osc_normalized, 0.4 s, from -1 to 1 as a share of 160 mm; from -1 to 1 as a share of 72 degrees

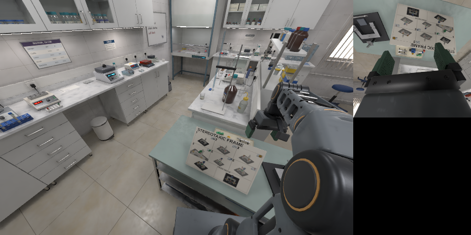R 408 -133 460, 0 0 -100, 0 100 0, 94. Base. Camera 26 178 830, 77 10 -63, 13 -99 0

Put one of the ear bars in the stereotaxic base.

[0.000, 0.000, 0.000, 0.000, 0.000, 0.000, -1.00, 0.281, -0.029, -0.168]
